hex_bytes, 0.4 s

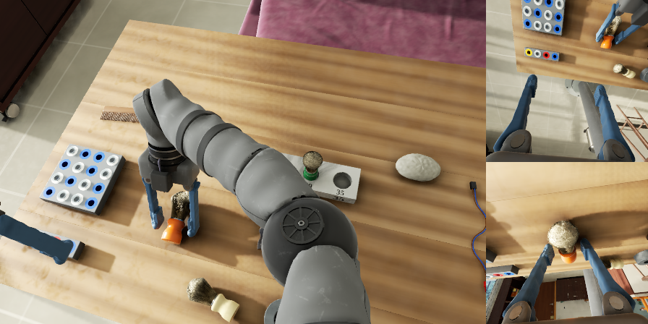R -203 693 240, -11 88 -46, 97 0 -23, 59. L -371 495 155, 0 100 0, 96 0 -29, 124. Camera 718, -8 88 47, 100 10 0

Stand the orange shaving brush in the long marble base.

7FE7FF8027FC7FE804D9C800800800800800800000
